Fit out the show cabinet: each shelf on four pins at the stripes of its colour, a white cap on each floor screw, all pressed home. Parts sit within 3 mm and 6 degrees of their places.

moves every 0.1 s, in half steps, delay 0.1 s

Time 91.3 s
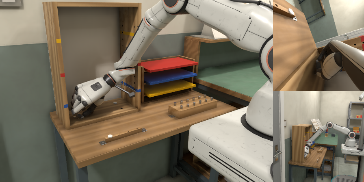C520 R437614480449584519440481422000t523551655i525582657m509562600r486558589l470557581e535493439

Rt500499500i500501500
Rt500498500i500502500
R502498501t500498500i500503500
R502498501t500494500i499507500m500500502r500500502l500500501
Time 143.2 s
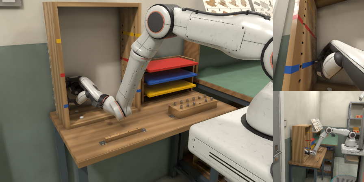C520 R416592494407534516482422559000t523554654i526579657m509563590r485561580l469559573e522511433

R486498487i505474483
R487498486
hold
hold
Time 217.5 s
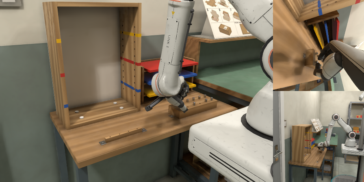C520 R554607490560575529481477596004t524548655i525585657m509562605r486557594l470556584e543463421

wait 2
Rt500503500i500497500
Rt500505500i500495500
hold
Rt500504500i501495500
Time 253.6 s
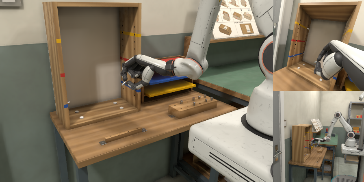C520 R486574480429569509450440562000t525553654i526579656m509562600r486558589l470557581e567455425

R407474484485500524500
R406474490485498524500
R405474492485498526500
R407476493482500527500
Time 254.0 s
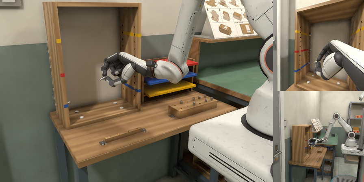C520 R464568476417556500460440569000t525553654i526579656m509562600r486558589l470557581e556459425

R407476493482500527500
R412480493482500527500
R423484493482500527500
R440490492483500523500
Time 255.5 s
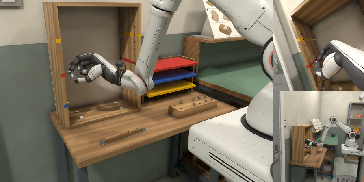C520 R434561471404526490477448582000t525553654i526579656m509562600r486558589l470557581e535473424

R506496501
hold
hold
R503498499
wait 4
R496500498499490502500t501504498i500496498
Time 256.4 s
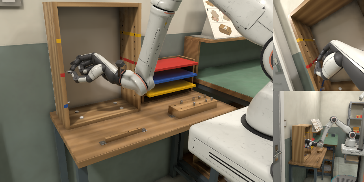C520 R434561472404526490477448582000t525553654i526579656m509562600r486558589l470557581e536472424

R491502496498480504500t501509496i501493496m500500498r500501498l500500498
R493500497t502513494i502489494m500500496r500501496l501501497
R493496495m500500496l501501497
R493496491502498501500i502488494m500500496r500501496l501501497
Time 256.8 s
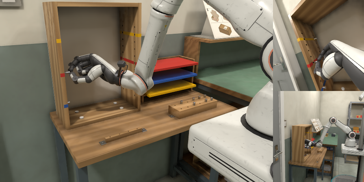C520 R432561471405525481470448580000t525553654i526579656m510562598r486558587l470557579e536475427

R491498490m500500496r499501496l500501497
R491500490500500500500m500500496l500501497
R489500489m500501496r499501497l500501497
R489500489
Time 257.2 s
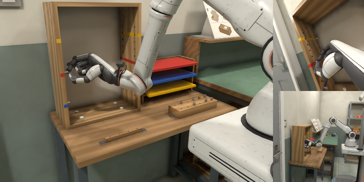C520 R431561470405524481470448580000t525554654i526579656m510562592r486559582l469559575e535475426

Rm500502498r500502498l500501498
hold
hold
R489500489t503519491i504482490l501499500
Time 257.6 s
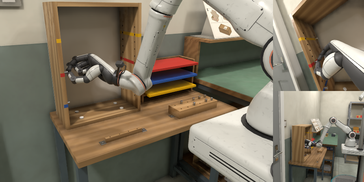C520 R431561470405524481471448580000t525554654i526579656m510564589r486561580l469560572e535475426

R487500486t503524486i505477485
R483500484t503525486i505476485
R481502483
R482502481
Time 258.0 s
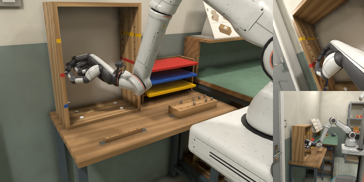C520 R430561469405524481471448580000t524554654i526580656m510564589r486561580l469559572e534475426

R484500482
hold
hold
R493500491t502513494i503487493
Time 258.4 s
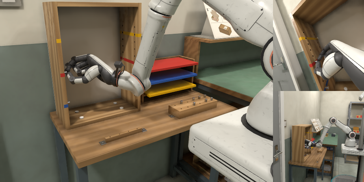C520 R430561469405524481471448581000t524554654i526580656m510564589r486561580l469559572e534476426

R501498498500500500500t500499500i500499500
R504498500i500501500
R504498500t499498500i499502500
R510500502t500497500i500503500
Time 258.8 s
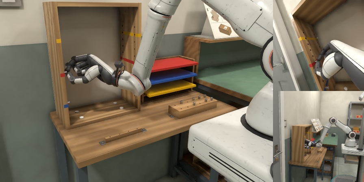C520 R430561469405524481471449581000t525554654i526581657m510564589r486561580l469559572e534476426

R514500502t500496500i499503500
R517504496t500493500i499507500m500499506r500497504l500500503
R516510489t500494500m499499508r500496505l500498504
R508510486m499499508r500498509l501497508
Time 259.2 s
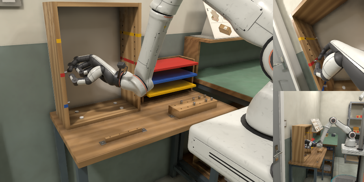C520 R433562469405524481471448581005t524548654i525586657m510563593r486559582l469559574e535475426

R501504487t500498501m499500508r500499507l501498507
R497500492m500499507r500500504
R494500493m500500503r500500503l501500502
R491498492m500500503r500500503l501500502
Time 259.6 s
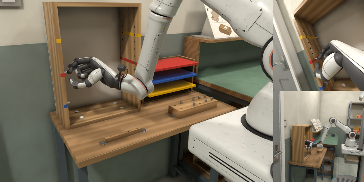C520 R432564467405524481471448581009t524545655i525589657m509562603r486557590l469556582e534476426

R488498488m500500503r500500503l500500502
R483500484i499500501r500500502l500500502
R480500481
R482498481r500500501
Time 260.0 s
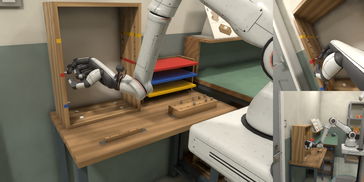C520 R431564467404523482472449581009t524545655i525589654m509562605r486557593l469556584e533477426

hold
Ri499500504
hold
Ri499500505
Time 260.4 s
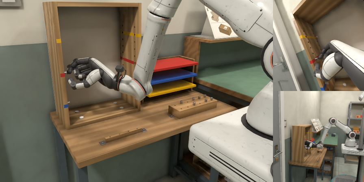C520 R431564467404523483473449582009t524545655i525589654m509562605r486557594l469556584e533477425

R481498479
R477498477i499500505
R476498475
Ri499500506
hold
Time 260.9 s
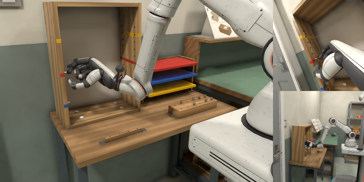C520 R431564467404523483474449582009t524545655i525589655m509562605r486557594l469556584e532477425

Ri499501506
R473500476
hold
R475500476
R488500486503496499500
R501498498500498500500
R506500502i499502505
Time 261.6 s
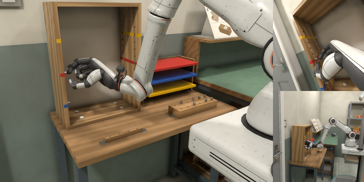C520 R432564467404522483474449582009t524545655i525589658m509562605r486557594l469556584e533477425

R507500503t500503500i500497501
R516500509504500495500t500502499i501495498
R530498515509498493500t500503499i501496496
R548498514518496488500t500502500
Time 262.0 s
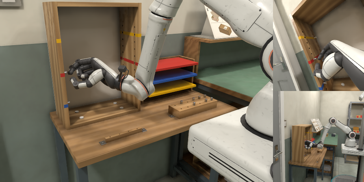C520 R434564468404524483473448581005t524547655i525585658m509562605r486557594l469556584e534477426

R558500512524494484500
R570506508528492480500
R580512506529490478500
R590516504529490478500
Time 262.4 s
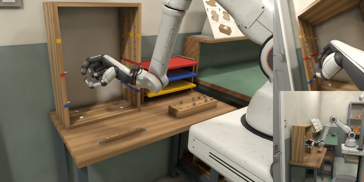C520 R448567471409540485462438569004t524548655i525585657m509562606r486557594l469556584e543471430

R597520502529492478500
R603522503529492478500
R602522505527490479500
R604524512527490479500
